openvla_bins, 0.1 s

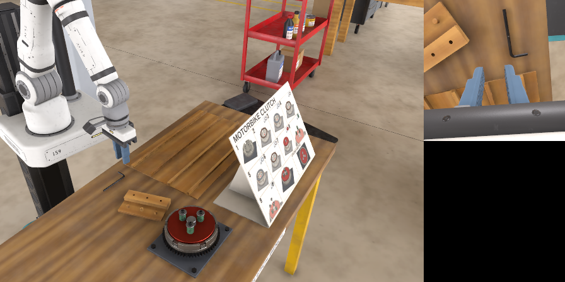R -279 50 1118, -3 82 57, -73 -41 54, 26. Base. Camera 803, 3 -82 -57

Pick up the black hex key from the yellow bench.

124 134 138 129 122 123 61 128 128 128
